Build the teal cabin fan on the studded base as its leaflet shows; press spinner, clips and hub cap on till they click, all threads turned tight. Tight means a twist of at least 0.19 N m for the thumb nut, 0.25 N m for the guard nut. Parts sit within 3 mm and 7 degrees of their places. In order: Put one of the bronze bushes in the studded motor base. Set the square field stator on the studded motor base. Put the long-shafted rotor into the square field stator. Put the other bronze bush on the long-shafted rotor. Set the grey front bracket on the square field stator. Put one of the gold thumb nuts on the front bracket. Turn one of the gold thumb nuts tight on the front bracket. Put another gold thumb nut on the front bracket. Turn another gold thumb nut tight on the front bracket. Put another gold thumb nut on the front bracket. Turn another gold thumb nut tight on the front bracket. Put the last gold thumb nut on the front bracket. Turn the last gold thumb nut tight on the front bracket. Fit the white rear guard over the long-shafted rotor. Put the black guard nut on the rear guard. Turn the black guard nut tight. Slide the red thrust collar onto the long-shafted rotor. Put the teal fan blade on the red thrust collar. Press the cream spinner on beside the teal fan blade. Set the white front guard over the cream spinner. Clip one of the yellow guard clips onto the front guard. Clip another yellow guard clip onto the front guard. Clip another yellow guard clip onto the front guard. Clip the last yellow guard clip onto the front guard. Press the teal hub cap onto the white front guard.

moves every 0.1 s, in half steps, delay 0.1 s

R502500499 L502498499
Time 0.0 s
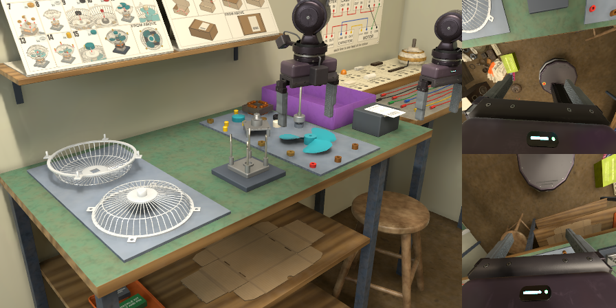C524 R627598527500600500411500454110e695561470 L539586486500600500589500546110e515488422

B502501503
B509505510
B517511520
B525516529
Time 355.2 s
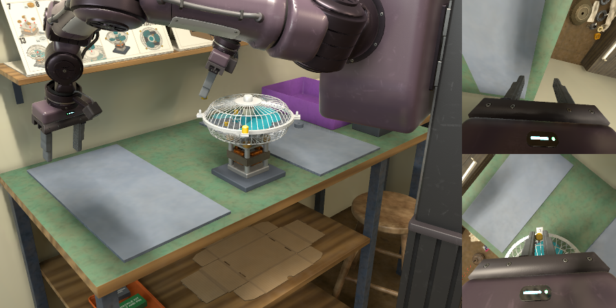C524 R479589546458591503508500600015e571508581 L407601479477596519435500424060e463511406

hold
hold
hold
R496506501
R487512500
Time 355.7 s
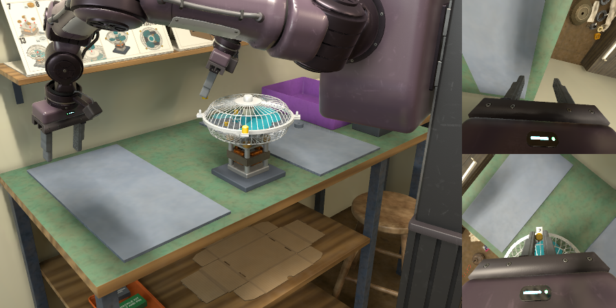C524 R480589546458591503508500600015e571507581 L407601479477596519435500424060e463511406

R487514500
R489514501
R496514501
R500510500
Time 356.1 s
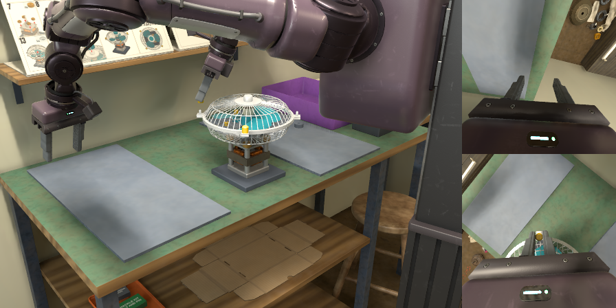C524 R477592547458591503508500600015e568509580 L407601479477596519435500424060e463511406

R502508501
R504510501
R504512501
R504512501
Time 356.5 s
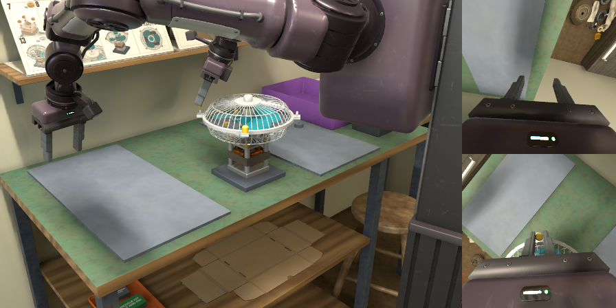C524 R476595546458591503508500600015e568511580 L407601479477596519435500424060e463511406

R504512499
R504510499
hold
R502500501
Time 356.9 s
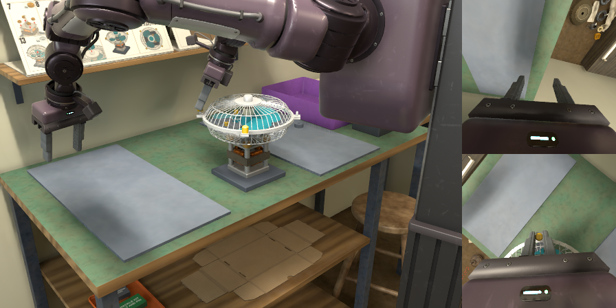C524 R476597546458591503508500600015e567512581 L407601479477596519435500424060e463511406

hold
hold
R504504499
R504508499
R502512501
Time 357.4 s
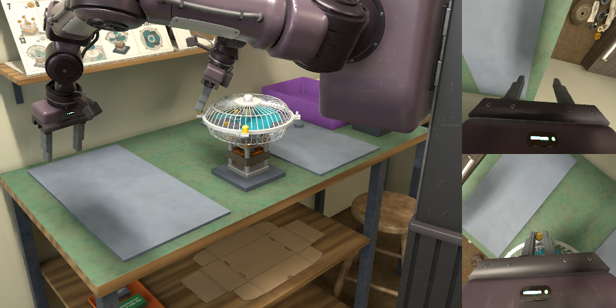C524 R476598546458591503508500600015e567512581 L407601479477596519435500424060e463511406

R502514501
R504516501
R504520501
hold
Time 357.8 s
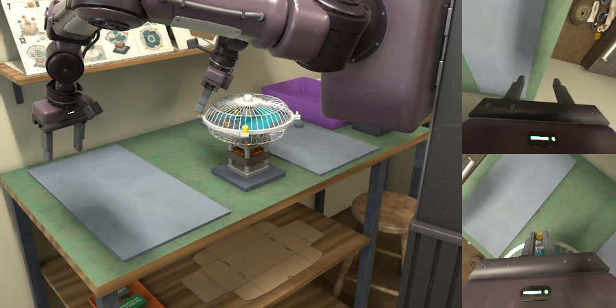C524 R476600546457590504508500600015e567513581 L408600479477595519435500424060e463511406

hold
R504512501
R504506501
R504498501
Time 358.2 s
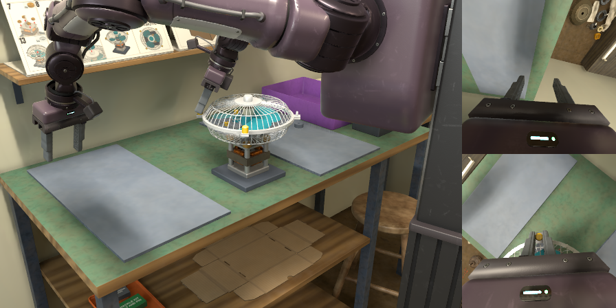C524 R476600546457590503508500600015e567514581 L408601479477596519435500424060e463511407

R504492501
hold
hold
hold
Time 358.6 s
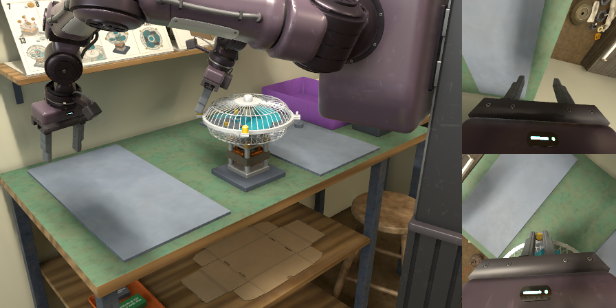C524 R476600546458591503508500600015e567513581 L407601479477596519435500424060e463511406

hold
R502490501500500500510
R502490501500500500509
hold
hold
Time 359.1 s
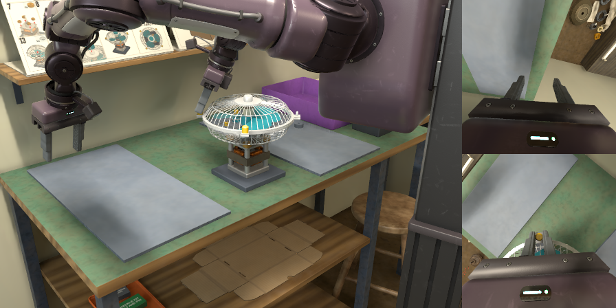C524 R476600546459591503508500600015e567513581 L407601479477596519435500424060e463511406

hold
R509500498
R506502500
R504492501
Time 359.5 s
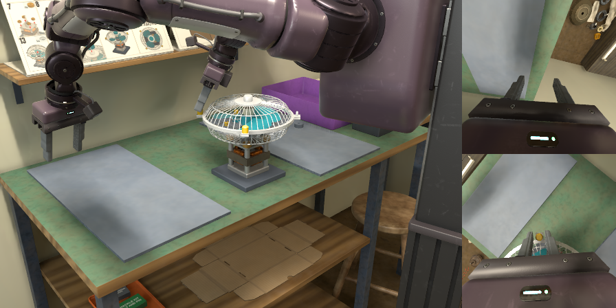C524 R476598546458591503508500600024e567513581 L408601479477596519435500424060e463511406

R504476501500500500506
R503452503e504472495
R504434514501500502500
R506446545501502504500
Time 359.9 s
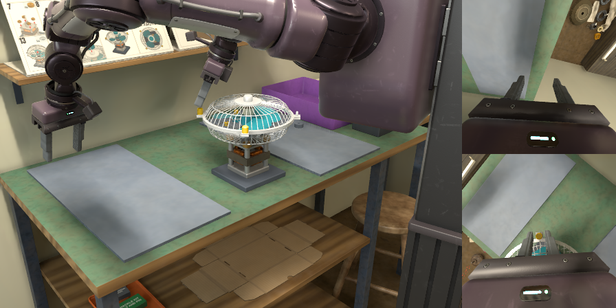C524 R476593547458591503508500600028e568509580 L407601479477596519435500424060e463511406

R506470579499504504500
R507498598499514504500
R508520600501526504500
R509532596501530504500
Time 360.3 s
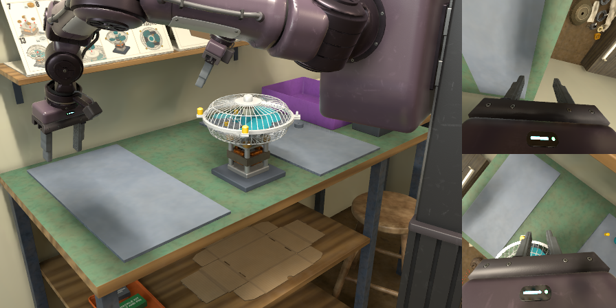C524 R477585562455589506514500599030e577508584 L408601479477596519435500424060e463511406

R510532595503530505500
R510530586503524503500e507518506
R510526572501516502500e505512504
R508518550501510502500
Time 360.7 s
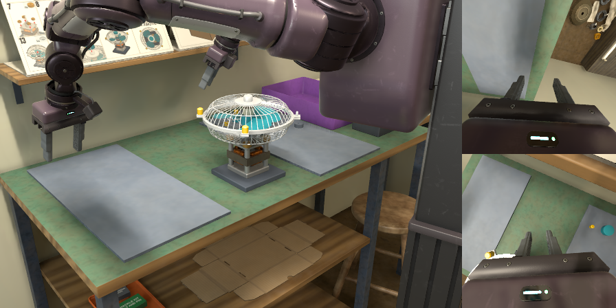C524 R478593583455588516534500594030e581513586 L407601479477596519435500424060e463511406

R506510531
R504504514
hold
hold
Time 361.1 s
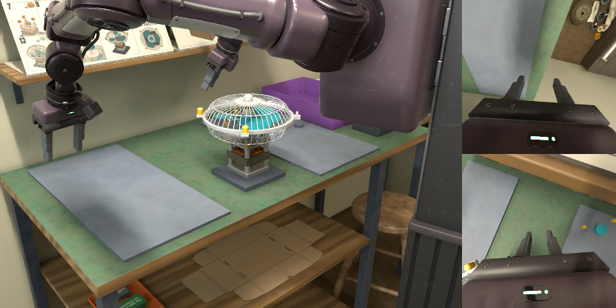C524 R479596591455588518538500592030e582514587 L407601479477596519435500424060e463511406

hold
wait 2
R501498498
hold
hold
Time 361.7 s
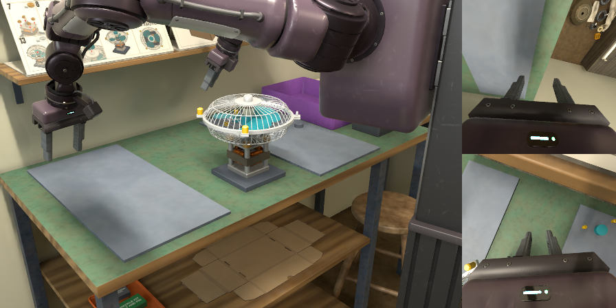C524 R479596591455587519538500592030e582514587 L407601479477596519435500424060e463511406

hold
B499497501
B496490506
B492479512
B489468517
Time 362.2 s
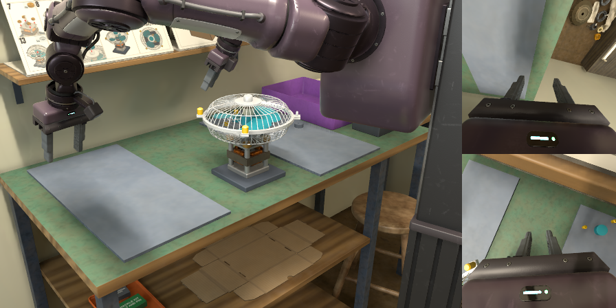C524 R479596591455588518538500593030e583514588 L408601478478596519436500423060e465511406

B486458521
B483450526
B481444529
B480442531
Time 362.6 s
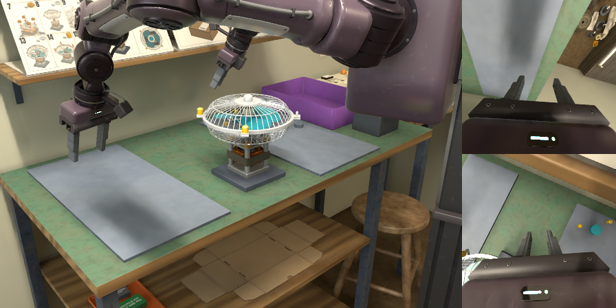C524 R487596595454587515532500595030e590514599 L423600479476596517441500419060e484511410

B480441532
B481441531
B482444529
B483450527
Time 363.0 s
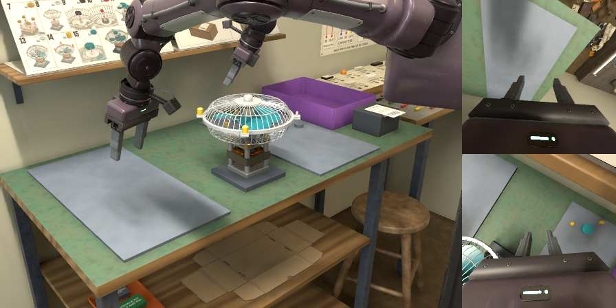C524 R496596602453587511522500598030e598514616 L444601480474596515449500414060e511511417

B485457523
B488466518
B492476513
B495487508
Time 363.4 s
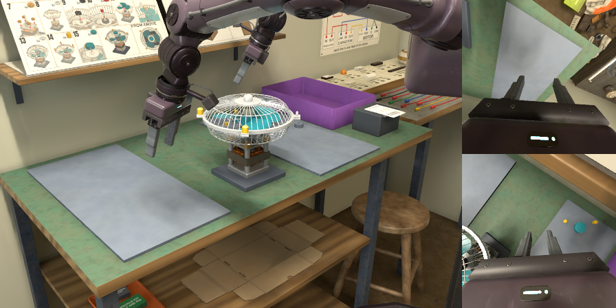C524 R503596609452587507515500599030e603514629 L460600483473596513455499410060e531511425

hold
hold
hold
hold
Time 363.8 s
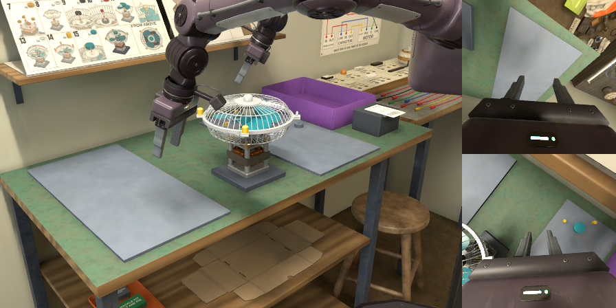C524 R503596609452588507514500599030e604514631 L462601483473596512457500410060e534511426

hold
hold
hold
hold
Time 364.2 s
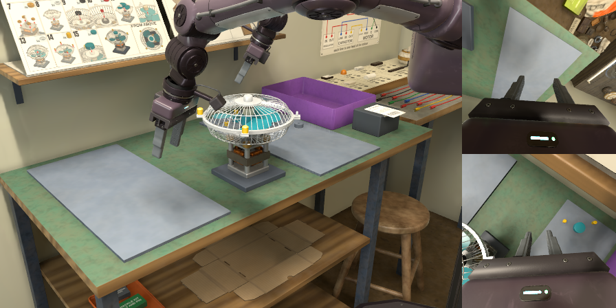C524 R503596609452587507514500599030e604514631 L462601483473596512457500410060e534511426

hold
R505510504
R508526509499502502500
R511550520501508502500
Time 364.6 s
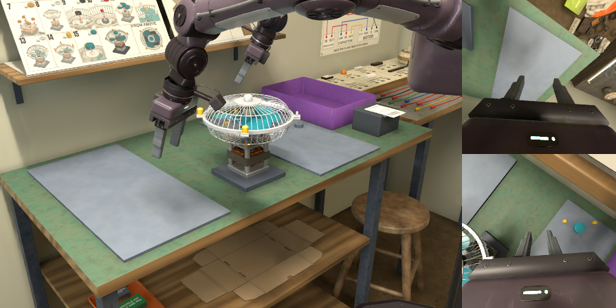C524 R503597609452587507514500599030e604515631 L462601483473596513457500410060e534511426

R512572529501512502500
R515588536501514504500
R512592545500514506500
R502584559500516506500
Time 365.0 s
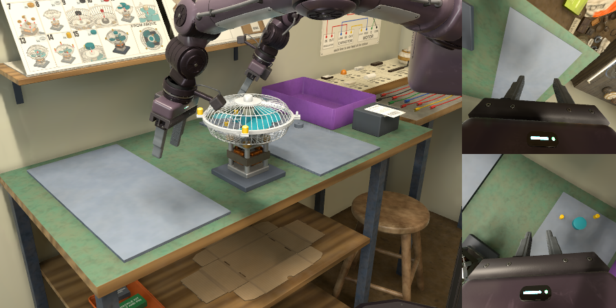C524 R505612615451586511522500598030e605522632 L462601483473596512457500410060e534511426

R492570571501516504500e481534488
R479552573501512502500
R468534568501510502500
R472522546
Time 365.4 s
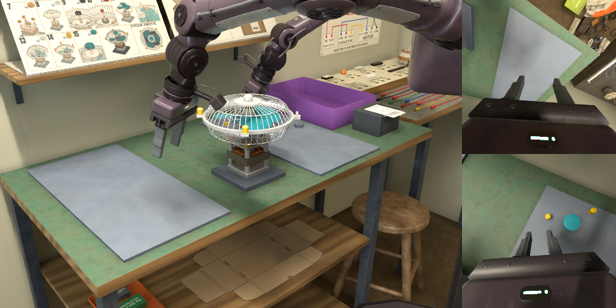C524 R503628630450585517532500595030e602530631 L462601483473596512457500410060e534511426

R483516522500502500500
R493506508
hold
hold
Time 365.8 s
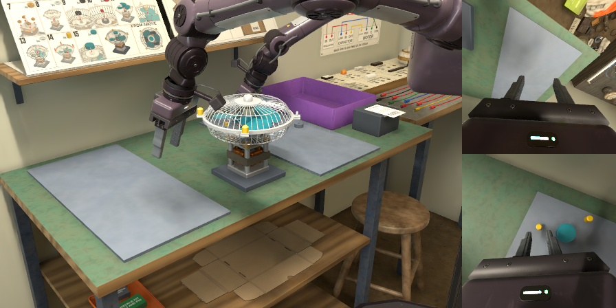C524 R498633637450585518535500594030e598533629 L462601483473596512457500410060e535511426

hold
R496510501
R488524505
R481536507
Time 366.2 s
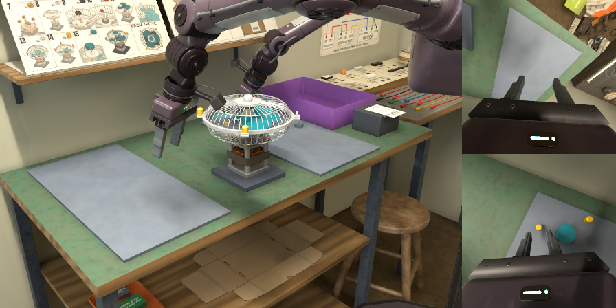C524 R498633637450585518535500594030e597534628 L462601483473596512457500410060e534511426

R477538508
R484532506
R491522504
R497508503
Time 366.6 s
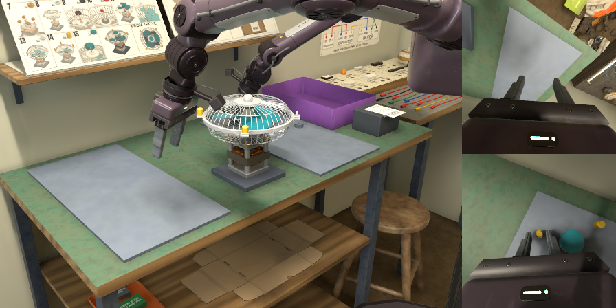C524 R493642639451585518535500594030e591541623 L462601483473596512457500410060e534511426

R502500501
hold
R502498499500500500470
hold
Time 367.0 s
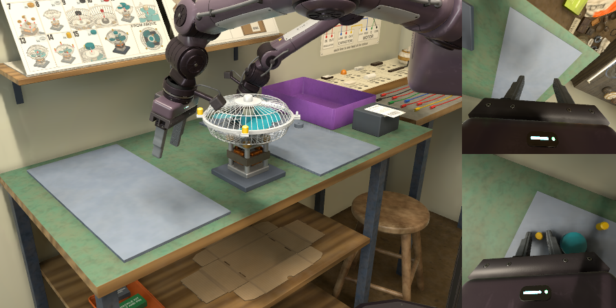C524 R492643639450585518535500594030e590542622 L462601483473596512457500410060e535511426

hold
hold
hold
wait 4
R502486501
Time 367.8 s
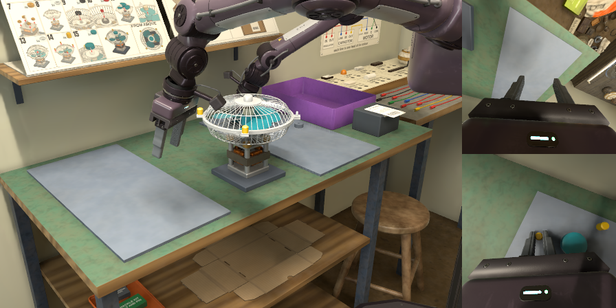C524 R492643639450585518535500594015e590542621 L462601483473596512457500410060e534511426

R505470497
R521454477
R540444455500498500500
R551440440500494500500
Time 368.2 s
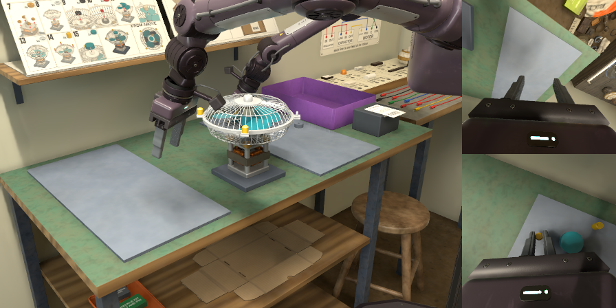C524 R494638637450585518535500594015e593538625 L462601483473596512457500410060e535511426

R558440431500492500500
R559442428500492500500e535460523 Le496502507
R557444425498492499500
R558444423499494498500
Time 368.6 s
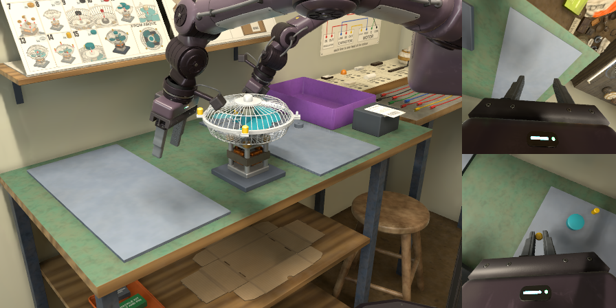C524 R505624622449584516530500595015e604528632 L463601483473596513457500410060e535511426

R556444423501494498500
R556444423500492500500
R554442422500492500500
R550442421501492498500
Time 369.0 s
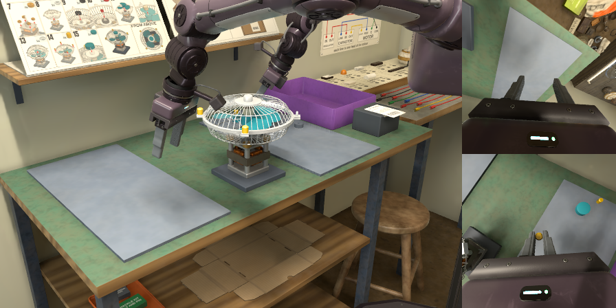C524 R517612605448584513524500597015e611522635 L462601483473596512457500410060e534511426

R546440420499492498500e492470493
R542440419499494498500e479462486
R539438418500494500500
R535440414500492500500
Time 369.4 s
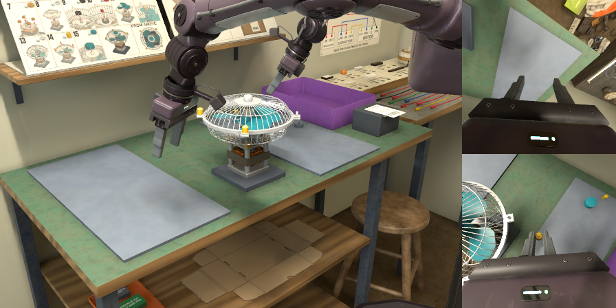C524 R527598588448585510519500598015e611515634 L462601483473596512457500410060e534511426

R530440411501492498500
R527446408501492498500
R526456403500492500500e439454445
R532476399e434440427
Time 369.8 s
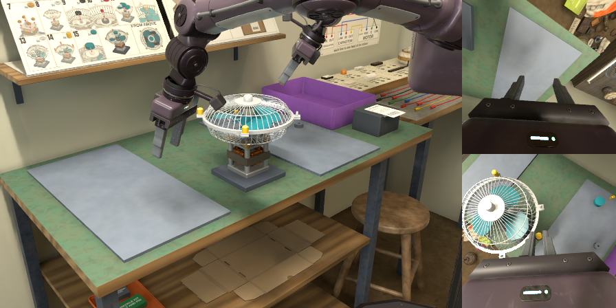C524 R534585568447585507513500599015e601507627 L462601483473596512457500410060e534511426

R539496401500498500500e435432408
R542516412e441450408
R542528429e446482420
R531530457e461504449
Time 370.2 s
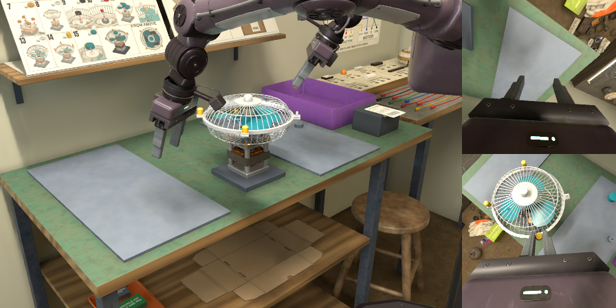C524 R541584546447584506510499599015e587493608 L462601482473596513457500410060e534511426

R518524480498498499500e480508475
R508514494e492508493
Re496508499
hold
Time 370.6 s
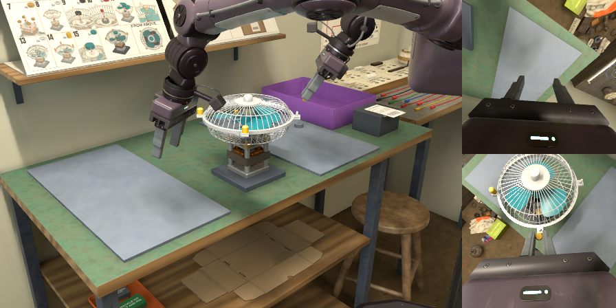C524 R545589540447585505510500600015e581494600 L462601483473596512457500410060e534511426

hold
R491504502
R482512505
R481514507
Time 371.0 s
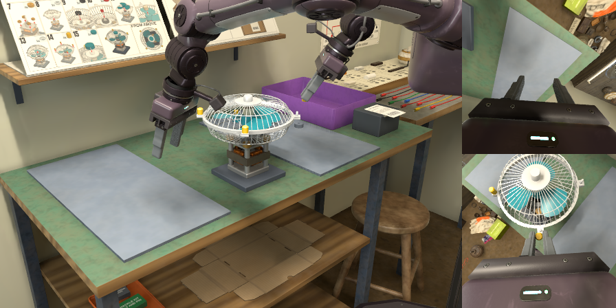C524 R544590540447585505510500600015e581495600 L462601482473596513457500410060e534511426

R484514506
R491512502
R500508500
R504508499
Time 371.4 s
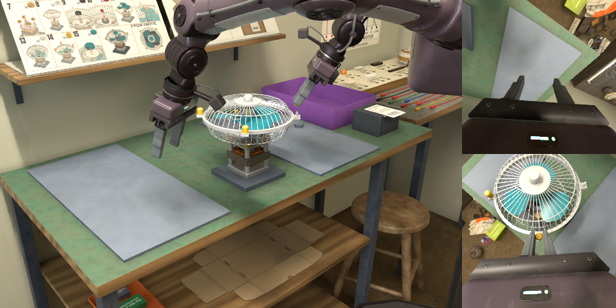C524 R540593541447585505510500600015e580498601 L462601483473596512457500410060e534511426

R504508501
R504510501
R502512501
R502512501
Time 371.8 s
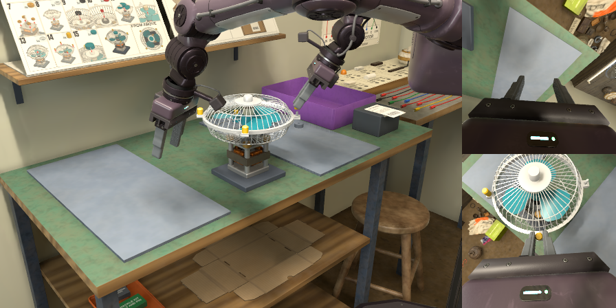C524 R540595541447585505509500600015e579499600 L462601482473596513457500410060e534511426

R504512501
hold
hold
hold
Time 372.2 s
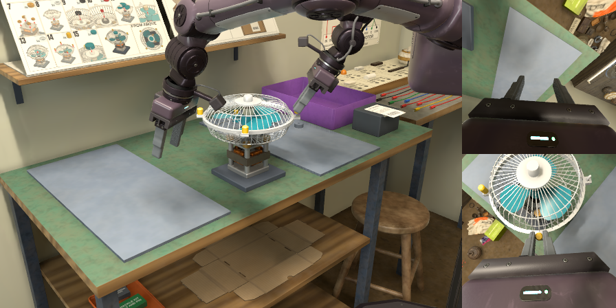C524 R540598541447585505510500600015e578500600 L462601483473596513457500410060e534511426

R502504501
R502510501
R502512501
R502514501
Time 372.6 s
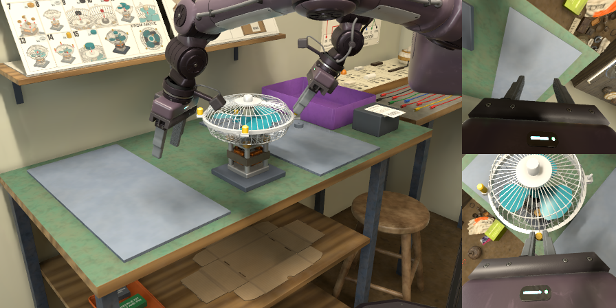C524 R540599541447585505509500600015e577501600 L462601483473596513457500410060e534511426

R504516499
R504520499
hold
R502518499499500496500
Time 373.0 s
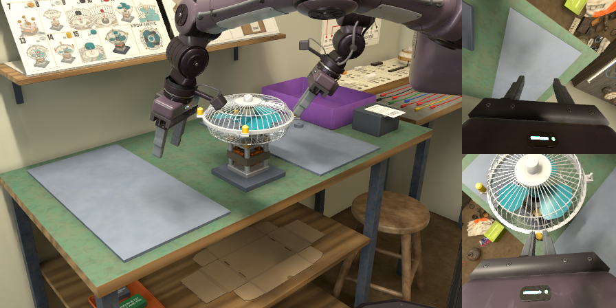C524 R540600541445584506510500600015e577502599 L463600483473596513457500410060e534511426

hold
hold
R502512499
R502504499
R502498499
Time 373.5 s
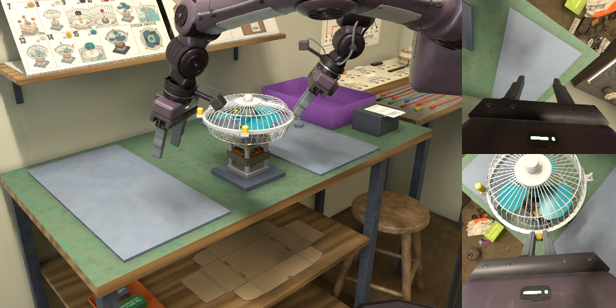C524 R540600541446584506510500600015e577502599 L462601483473596512457500410060e534511427

R502492499
R502490499
hold
hold
hold
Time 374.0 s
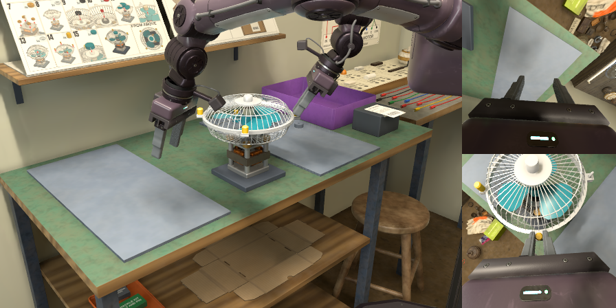C524 R540600541448585505510500600015e577502600 L462601482473596512457500410060e534511426

R502490499499500502510
hold
hold
hold
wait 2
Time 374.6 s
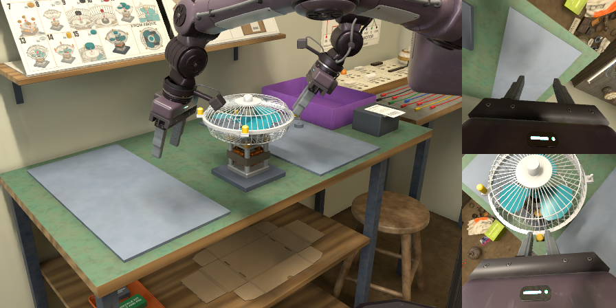C524 R540599541447585505510500600025e577501600 L462601482473596513457500410060e534511426

R503500503
R510490503
R515476500500500500505
R508454502e520468510
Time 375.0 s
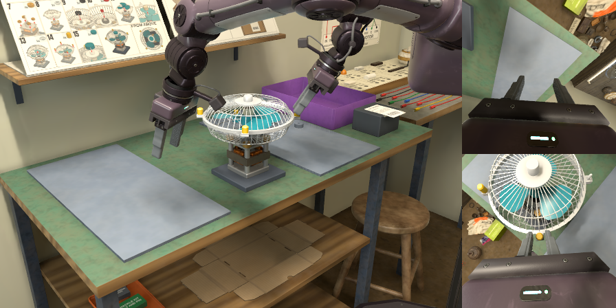C524 R541598541447585505510500600025e578501600 L462601483473596512457500410060e534511426

R493434510
R471428529
R454436549
R448454570
